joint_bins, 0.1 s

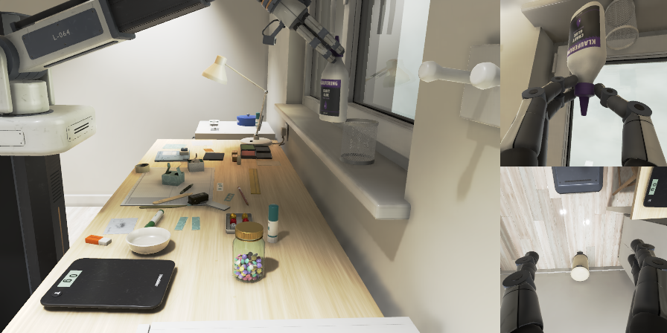R joints -25 115 109 0 -115 -65, 483 37 1157, 0 0 -100, 0 100 0, 126, tips 0 -75 146, 12 74 147, -12 74 147. L joints 76 108 176 1 -59 -90, 230 902 1202, 19 74 -65, -97 24 0, 21, tips 0 22 145, 12 -15 147, -12 -17 147. Torso joints 665. Camera 1077 679 1191, -96 6 -27, 6 100 2

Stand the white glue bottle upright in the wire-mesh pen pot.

128 128 128 128 128 128 255 128 128 128 128 128 128 128 128 128 131 128 136 130 128 126 12 128 128 128 128 128 128 128 128 128 128
